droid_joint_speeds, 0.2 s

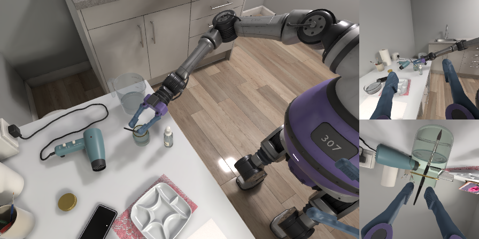R joints 33 66 -54 90 -142 -1 -150, 619 -394 845, 90 35 -27, -36 93 0, 26. L joints 26 36 -16 134 -93 51 -6, 401 73 1090, 30 -95 -7, -93 -31 19, 100. Torso joints 186. Camera 713 40 1484, -31 -49 -81, -86 50 2

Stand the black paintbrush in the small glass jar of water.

[-0.19, 0.11, 0.20, 0.16, 0.02, 0.04, -0.01, 0.74, 0.00, 0.00, 0.00, 0.01, 0.00, 0.00, 0.00, 0.00, 0.000]
